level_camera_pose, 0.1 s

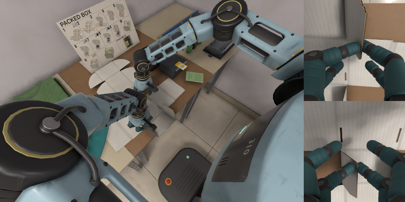R -57 596 391, -4 100 -3, -70 -5 -72, 34, tips 19 -25 131, 19 25 131, -19 8 129, -19 -7 128. L -59 598 230, 4 100 3, -70 5 -72, 0, tips 19 11 132, 19 0 122, -19 -25 131, -19 25 131. Base. Camera 654, -2 86 51, 100 2 0
R486649348496600497430495428034t500500500i500500500m500500500r500500500 L485649307504600503430505428000t500500500i500500500m500500500r500500500 B500500500

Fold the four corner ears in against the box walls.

R489649345496600496430494428034m500489494r500510496 L482649310503600504430505428000t501488497i500508495
